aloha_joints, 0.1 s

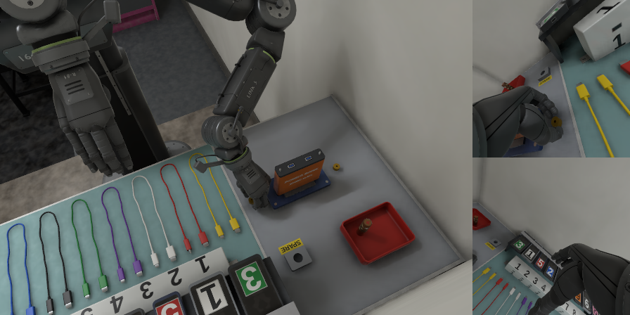R joints 137 5 -113 101 -84 67 -87, 468 75 379, 0 0 -100, 100 0 0, 81, tips 13 -10 103, 18 89 104, 3 90 105, -11 90 102, -24 88 86. L joints 42 57 -74 109 20 -68 85, 488 273 18, -1 0 -100, -94 -34 1, 21, tips 13 -22 104, 20 -56 105, 6 -56 105, -8 -33 56, -18 -33 50. Torso joints 783. Base. Camera 805 147 774, -50 16 -85, 39 92 -6
[0.736, 1.002, -1.288, 1.904, 0.345, -1.183, 1.481, 0.26, 0.013, -0.022, 0.104, 0.020, -0.056, 0.105, 0.006, -0.056, 0.105, -0.008, -0.033, 0.056, -0.018, -0.033, 0.050, 2.389, 0.084, -1.971, 1.763, -1.464, 1.163, -1.520, 1.00, 0.013, -0.010, 0.103, 0.018, 0.089, 0.104, 0.003, 0.090, 0.105, -0.011, 0.090, 0.102, -0.024, 0.088, 0.086, 0.783, 0.000, 0.000, 0.000]

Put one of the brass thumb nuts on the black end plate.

[0.727, 0.995, -1.291, 1.891, 0.332, -1.173, 1.487, 0.17, 0.013, -0.026, 0.104, 0.020, -0.051, 0.105, 0.006, -0.051, 0.105, -0.009, -0.034, 0.055, -0.018, -0.033, 0.049, 2.389, 0.084, -1.971, 1.763, -1.464, 1.163, -1.520, 1.00, 0.013, -0.010, 0.103, 0.018, 0.089, 0.104, 0.003, 0.090, 0.105, -0.011, 0.090, 0.102, -0.024, 0.088, 0.086, 0.783, 0.000, 0.000, 0.000]
